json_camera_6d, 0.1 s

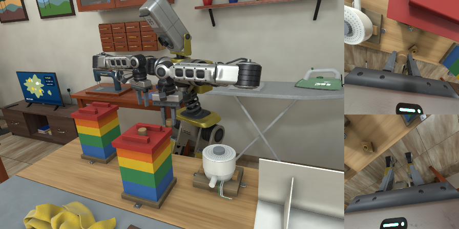R -146 -59 1171, 7 92 38, -70 -23 68, 44. L -11 29 930, 7 92 38, -93 -7 36, 28. Base. Camera 607, -7 -92 -38
{"right": {"position": [-0.146, -0.059, 1.171], "rotation": [-0.713, 0.313, -0.628, -0.698, -0.226, 0.680], "gripper": 0.044}, "left": {"position": [-0.011, 0.029, 0.930], "rotation": [-0.360, 0.375, -0.854, -0.930, -0.074, 0.359], "gripper": 0.028}, "base": [0.000, 0.000, 0.000]}

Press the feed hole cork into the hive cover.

{"right": {"position": [-0.146, -0.059, 1.171], "rotation": [-0.712, 0.313, -0.628, -0.698, -0.226, 0.679], "gripper": 0.044}, "left": {"position": [-0.011, 0.029, 0.930], "rotation": [-0.360, 0.374, -0.855, -0.930, -0.076, 0.359], "gripper": 0.000}, "base": [0.000, 0.000, -0.103]}
